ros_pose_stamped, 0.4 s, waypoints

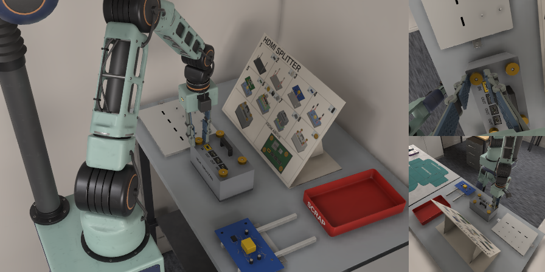R 386 314 959, 0 1 -100, 100 -2 0, 31. Base. Camera -137 -770 1970, 34 69 -64, 89 -45 0
pose: {position: {x: 0.3859, y: 0.3138, z: 0.9593}, orientation: {x: -0.714, y: -0.700, z: -0.003, w: 0.002}}
gripper: {position: 0.0309}
base: {forward: 0.0000, left: 0.0000, turn_left: 0.000}

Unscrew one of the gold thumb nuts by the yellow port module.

pose: {position: {x: 0.3860, y: 0.3136, z: 0.9591}, orientation: {x: -0.773, y: -0.635, z: -0.003, w: 0.002}}
gripper: {position: 0.0189}
base: {forward: -0.0001, left: -0.0001, turn_left: 0.000}
